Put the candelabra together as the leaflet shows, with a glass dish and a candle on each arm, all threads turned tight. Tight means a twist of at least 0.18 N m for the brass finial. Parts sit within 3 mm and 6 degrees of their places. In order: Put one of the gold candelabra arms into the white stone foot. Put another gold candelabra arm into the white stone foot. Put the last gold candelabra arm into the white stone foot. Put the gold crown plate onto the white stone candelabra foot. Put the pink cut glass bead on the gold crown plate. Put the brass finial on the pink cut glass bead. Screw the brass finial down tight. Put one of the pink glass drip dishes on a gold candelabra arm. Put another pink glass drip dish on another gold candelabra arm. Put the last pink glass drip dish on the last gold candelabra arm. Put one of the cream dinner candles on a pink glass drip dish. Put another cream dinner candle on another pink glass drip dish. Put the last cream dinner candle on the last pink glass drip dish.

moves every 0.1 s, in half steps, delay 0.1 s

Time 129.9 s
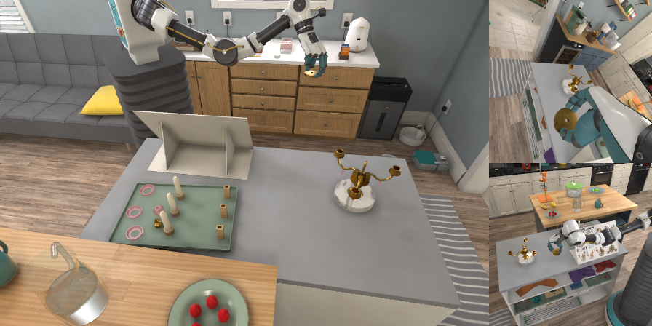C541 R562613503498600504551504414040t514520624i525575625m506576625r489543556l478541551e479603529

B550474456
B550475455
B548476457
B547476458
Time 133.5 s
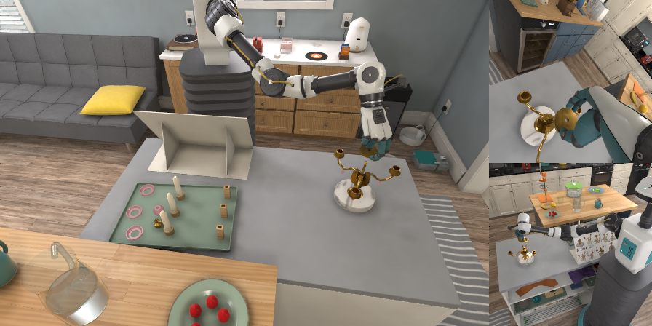C541 R593639418497599511522512403040t515520624i523575625m506576625r489543556l478541551e523611480

R499516504
R497502503
hold
hold
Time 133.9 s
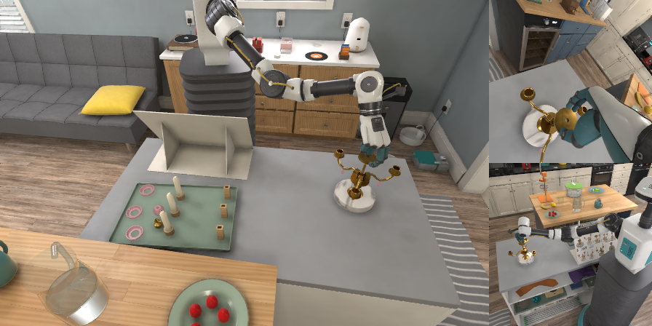C541 R593644418497599511523512403040t515520624i523575625m506576625r489543556l478541551e523613481

hold
hold
R494492503
hold
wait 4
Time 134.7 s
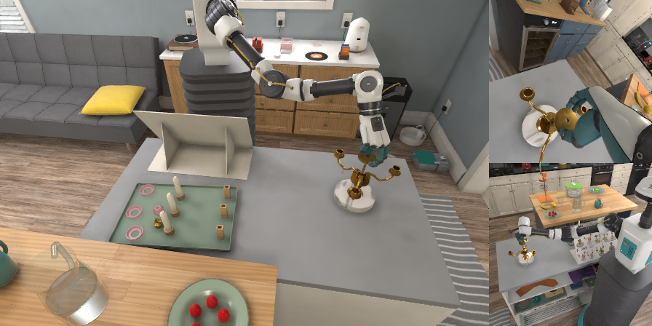C541 R593644418497599511523512403040t515520624i523575625m506576625r489543556l478541551e522613481

Rt502528491i499488498
hold
hold
R499502504
R500508506
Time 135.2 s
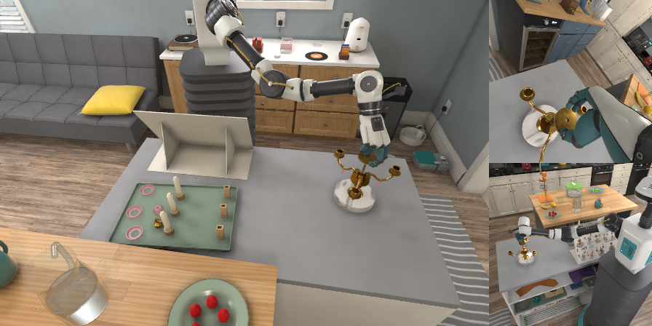C541 R593644418497599511523512403040t514520624i524576625m506576625r489543556l478541551e522613481

R499512504
R497510503
R496508501
R497504503
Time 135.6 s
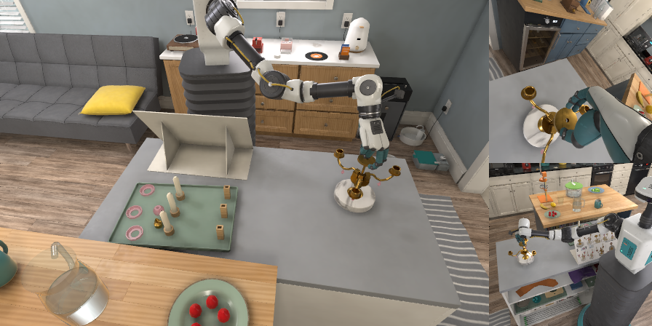C541 R593647419497599511523512403040t514520624i524576625m506576625r489543556l478541551e522614481

R496500504
hold
hold
hold
R497514503
